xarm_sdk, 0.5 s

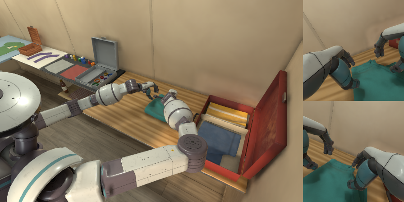R 938 -195 124, 26 24 -93, 96 -1 27, 56, tips 21 20 153, 30 96 155, 6 97 155. L 940 -55 132, 26 -26 -93, -96 -1 -27, 56, tips 21 -20 153, 30 -96 155, 6 -97 154. Base. Camera 59 -595 1006, 62 40 -67, 51 -86 -4
right.set_servo_cartesian([938.2, -195.3, 124.4, 164.2, -13.7, 93.4])
right.set_gripper_position(401)
right.move_thumb(21.4, 19.9, 153.4)
right.move_index(29.9, 96.2, 154.6)
right.move_middle(5.9, 96.7, 154.6)
left.set_servo_cartesian([940.2, -55.1, 131.7, -163.8, -14.6, -93.9])
left.set_gripper_position(401)
left.move_thumb(21.4, -19.9, 153.2)
left.move_index(30.0, -96.2, 154.6)
left.move_middle(5.9, -96.6, 154.3)
base.move(0.0, 0.0, 0.0)

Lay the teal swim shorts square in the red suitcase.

right.set_servo_cartesian([872.9, -215.8, 113.7, 158.0, -10.1, 94.1])
right.set_gripper_position(429)
right.move_thumb(21.4, 18.4, 153.4)
right.move_index(29.9, 98.0, 154.6)
right.move_middle(5.9, 97.8, 154.6)
left.set_servo_cartesian([875.7, -54.7, 121.2, -157.3, -10.8, -94.0])
left.set_gripper_position(430)
left.move_thumb(21.5, -18.3, 153.2)
left.move_index(30.0, -98.3, 154.6)
left.move_middle(5.9, -98.1, 154.3)
base.move(0.0, -0.2, 0.0)
